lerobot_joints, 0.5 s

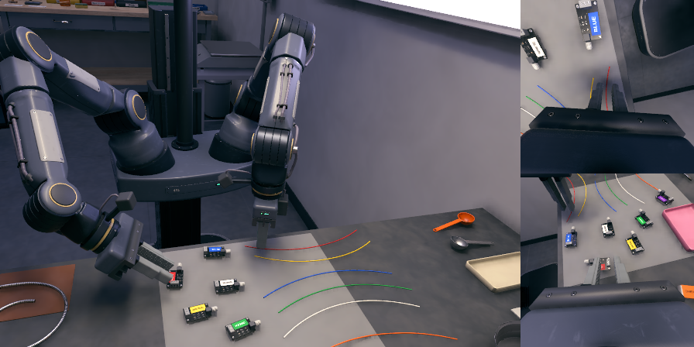R joints 28 43 17 83 24 52 75, 575 -192 45, 22 73 -64, 96 -29 0, 24. L joints -25 51 -4 78 -18 60 94, 529 27 27, 0 0 -100, -88 47 0, 16. Torso joints 419. Camera 1119 -288 560, -78 39 -48, 41 91 8
{"right_j1.pos": 27.5, "right_j2.pos": 43.2, "right_j3.pos": 17.4, "right_j4.pos": 82.7, "right_j5.pos": 24.2, "right_j6.pos": 52.0, "right_j7.pos": 74.5, "right_grip.pos": 22, "left_j1.pos": -24.7, "left_j2.pos": 50.7, "left_j3.pos": -4.0, "left_j4.pos": 78.1, "left_j5.pos": -17.7, "left_j6.pos": 60.1, "left_j7.pos": 94.0, "left_grip.pos": 15, "t1.pos": 419.4}

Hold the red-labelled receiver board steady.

{"right_j1.pos": 26.6, "right_j2.pos": 45.9, "right_j3.pos": 17.5, "right_j4.pos": 83.3, "right_j5.pos": 24.8, "right_j6.pos": 48.3, "right_j7.pos": 73.9, "right_grip.pos": 22, "left_j1.pos": -24.2, "left_j2.pos": 52.3, "left_j3.pos": -4.2, "left_j4.pos": 78.6, "left_j5.pos": -17.9, "left_j6.pos": 57.9, "left_j7.pos": 93.7, "left_grip.pos": 15, "t1.pos": 419.4}
